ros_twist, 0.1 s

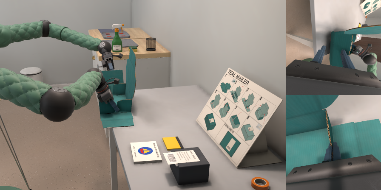R 747 -130 28, 50 -1 -86, -2 -100 0, 3. L 780 212 103, 12 -77 -63, -17 -64 75, 50. Base. Camera 534 -1684 700, 21 91 -36, 98 -22 0

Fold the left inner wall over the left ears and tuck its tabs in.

right_twist: {linear: {x: 0.000, y: 0.000, z: 0.000}, angular: {x: 0.00, y: 0.00, z: 0.00}}
right_gripper: {position: 0.000}
left_twist: {linear: {x: 0.000, y: 0.000, z: 0.000}, angular: {x: 0.00, y: 0.00, z: 0.00}}
left_gripper: {position: 0.050}
cmd_vel: {linear: {x: 0.000, y: 0.000}, angular: {z: 0.00}}
